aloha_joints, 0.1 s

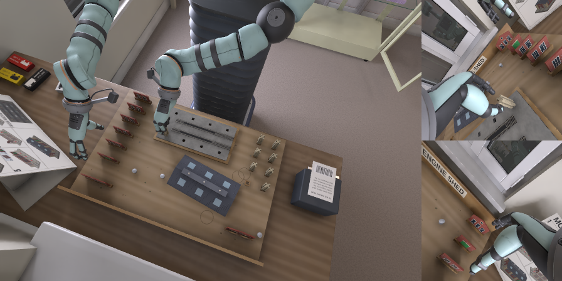R joints 44 22 -21 52 40 -61 34, 633 -247 147, 0 0 -100, 100 0 0, 81, tips 13 -10 103, 18 89 104, 3 90 105. L joints 57 -6 -78 46 34 -74 106, 492 -92 90, 6 5 -100, -100 -3 -6, 15, tips 12 -21 105, 13 -60 105, 6 -37 55. Torso joints 385. Base. Camera 770 132 758, -39 -9 -92, -33 94 4
[0.995, -0.102, -1.359, 0.811, 0.595, -1.298, 1.858, 0.19, 0.012, -0.021, 0.105, 0.013, -0.060, 0.105, 0.006, -0.037, 0.055, 0.763, 0.381, -0.372, 0.905, 0.702, -1.057, 0.592, 1.00, 0.013, -0.010, 0.103, 0.018, 0.089, 0.104, 0.003, 0.090, 0.105, 0.385, 0.000, 0.000, 0.000]

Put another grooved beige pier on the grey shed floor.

[0.990, -0.013, -1.338, 0.961, 0.634, -1.378, 1.871, 0.25, 0.013, -0.017, 0.105, 0.013, -0.062, 0.105, 0.006, -0.037, 0.060, 0.763, 0.381, -0.372, 0.905, 0.702, -1.058, 0.592, 1.00, 0.013, -0.010, 0.103, 0.018, 0.089, 0.104, 0.003, 0.090, 0.105, 0.385, 0.000, 0.000, 0.000]
